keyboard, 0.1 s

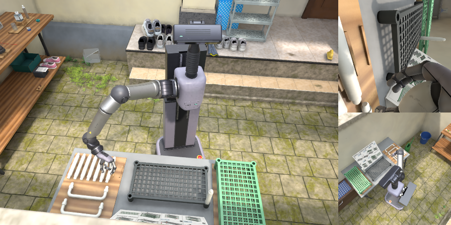R -308 1117 586, -7 78 -62, 99 1 -10, 33, tips 13 16 104, 20 62 106, 5 62 105, -8 34 55. Base. Camera 1196, 1 74 67, 100 -2 0

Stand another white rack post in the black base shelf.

> a3 f11 w1 x4 thumb 0 2 0 index 0 -2 0 middle 0 -1 -1
